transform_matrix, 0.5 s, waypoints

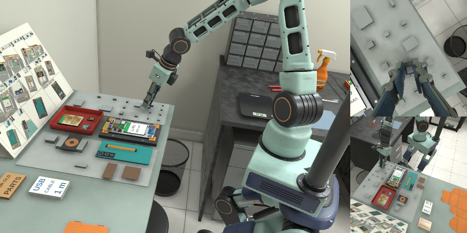R 533 6 865, 35 2 -94, 6 -100 0, 17. Base. Camera 52 847 1444, 33 -77 -55, -88 -46 11
matrix: 0.936 0.060 0.346 0.533 0.057 -0.998 0.019 0.006 0.347 0.001 -0.938 0.865; gripper: 0.017
base: 0.000 0.000 0.000

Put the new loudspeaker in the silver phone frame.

matrix: 0.918 0.216 0.333 0.489 0.203 -0.976 0.076 0.059 0.342 -0.002 -0.940 0.886; gripper: 0.011
